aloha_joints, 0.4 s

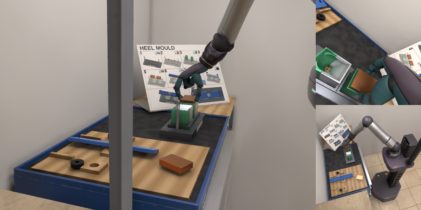R joints 39 54 -9 90 -101 -32 67, 515 -332 103, -1 -1 -100, 100 3 -1, 45, tips 15 16 125, 23 75 126, 6 75 125, -10 43 56, -22 42 51. Torso joints 931. Base. Camera 253 762 357, 32 -91 -25, -94 -34 3
[0.678, 0.941, -0.160, 1.574, -1.768, -0.561, 1.178, 0.47, 0.015, 0.016, 0.125, 0.023, 0.075, 0.126, 0.006, 0.075, 0.125, -0.010, 0.043, 0.056, -0.022, 0.042, 0.051, 0.931, 0.000, 0.000, 0.000]

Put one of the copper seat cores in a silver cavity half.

[0.674, 0.944, -0.165, 1.571, -1.776, -0.562, 1.190, 0.68, 0.015, 0.006, 0.125, 0.023, 0.086, 0.126, 0.006, 0.088, 0.126, -0.010, 0.042, 0.059, -0.022, 0.040, 0.054, 0.931, 0.000, 0.000, 0.000]
